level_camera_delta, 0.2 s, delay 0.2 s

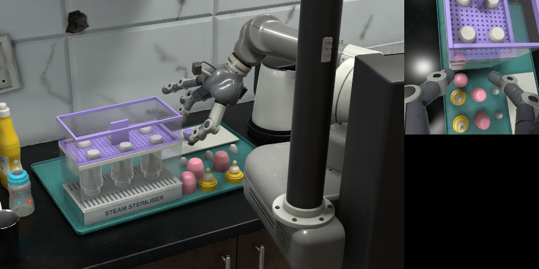R -25 693 1448, -59 80 -5, -34 -20 92, 54, tips 0 -40 176, 30 124 157, 0 37 178, -30 122 159. Base. Camera 874, 0 44 90, 100 -1 0

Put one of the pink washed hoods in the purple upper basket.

R501577500500499500499t500501500m500500500r500503497 B500500500
